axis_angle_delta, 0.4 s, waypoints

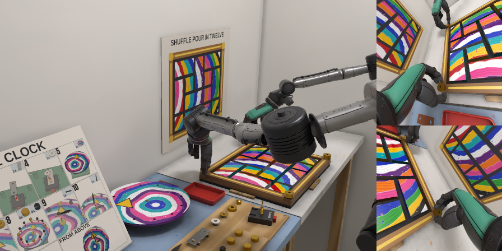R 586 -218 44, 3 2 -100, 81 59 4, 15, tips 12 33 124, 24 60 124, 5 66 126, -10 43 56, -22 42 51. L 599 121 45, 1 -3 -100, -44 90 -3, 33, tips 15 -23 124, 23 -71 125, 6 -71 125, -10 -40 66, -22 -39 59. Base. Camera 7 1138 574, 51 -80 -32, -84 -55 1

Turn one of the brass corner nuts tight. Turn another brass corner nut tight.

right position: 0.2 -0.4 0.1; rotation: -0.01 0.00 -1.00 9.9; gripper: 0.0; thumb: 0.9 2.5 -1.1; index: -0.3 -0.9 -0.3; middle: 0.0 -1.9 -0.9; ring: 0.0 -0.1 0.1; little: 0.0 0.0 0.0
left position: 0.0 0.0 -0.1; rotation: 0.44 -0.08 0.89 0.7; gripper: 3.4; thumb: 0.0 0.1 0.0; index: 0.0 0.0 0.0; middle: 0.0 0.0 0.0; ring: 0.0 0.0 -0.1; little: 0.0 0.1 0.0
base: 0.0 0.0 0.0
